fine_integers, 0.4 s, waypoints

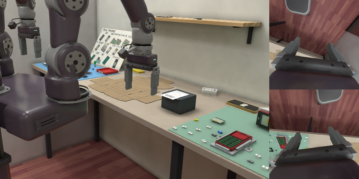R 301 -283 1035, 0 0 -100, 0 100 0, 94. L 292 312 1089, 0 0 -100, 0 100 0, 94. Base. Camera -439 -744 1306, 80 52 -30, 56 -83 2
30116,-28274,103512,-1,-31406,3,9400,29170,31221,108938,-1,-31405,-1,9400,0,0,0

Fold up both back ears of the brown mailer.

29918,-28374,103544,0,-31423,-31,9400,28989,31096,109034,0,-31424,-33,9400,2871,2980,-326
